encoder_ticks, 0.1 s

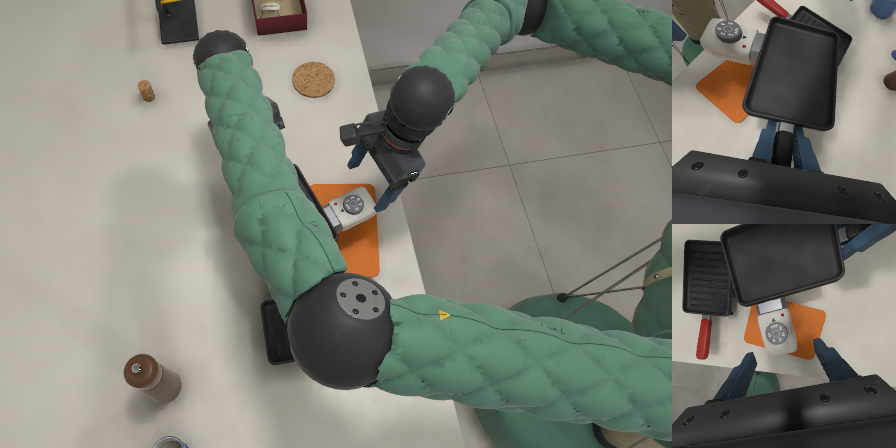R joints 72 15 -64 111 -111 100 28, 671 161 153, 17 25 -95, 85 -53 1, 79. L joints 107 27 -119 77 116 -107 13, 841 218 115, -48 31 -82, 51 86 3, 22. Torso joints 604. Camera 527 599 1017, 16 -37 -92, -87 -49 4
2866,2219,1316,3307,788,3182,2368,79,3261,2350,693,2919,3369,828,2201,22,604

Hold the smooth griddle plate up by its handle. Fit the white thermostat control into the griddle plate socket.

2887,2277,1315,3359,834,3173,2380,79,3263,2342,691,2944,3363,817,2186,0,604
